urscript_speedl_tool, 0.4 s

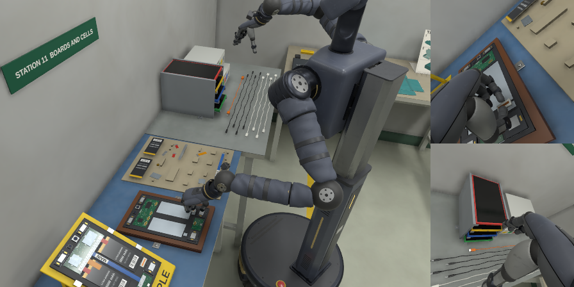R 155 529 1401, 0 100 0, -67 0 74, 96, tips 15 -12 123, 21 106 124, 4 106 125, -13 107 122, -28 104 102. L -38 927 801, -3 100 1, 97 3 -24, 2, tips 17 -34 106, 19 -56 109, 7 -45 63, -10 -43 55, -22 -42 51. Base. Camera 957, 3 61 79, 100 -5 0

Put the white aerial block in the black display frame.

speedl(in_tool([0.000, 0.000, 0.000, 0.00, 0.00, 0.00]), a=5) # right
rq_move(0) # right
set_thumb([0.000, 0.000, 0.000]) # right
set_index([0.000, 0.000, 0.000]) # right
set_middle([0.000, 0.000, 0.000]) # right
set_ring([0.000, 0.000, 0.000]) # right
set_little([0.000, 0.000, 0.000]) # right
speedl(in_tool([-0.003, -0.002, 0.026, 0.00, 0.04, 0.02]), a=5) # left
rq_move(255) # left
set_thumb([0.000, 0.000, 0.000]) # left
set_index([0.000, 0.000, 0.000]) # left
set_middle([0.000, 0.000, 0.000]) # left
set_ring([0.000, 0.000, 0.000]) # left
set_little([0.000, 0.000, 0.000]) # left
set_base([0.000, 0.000, 0.000])
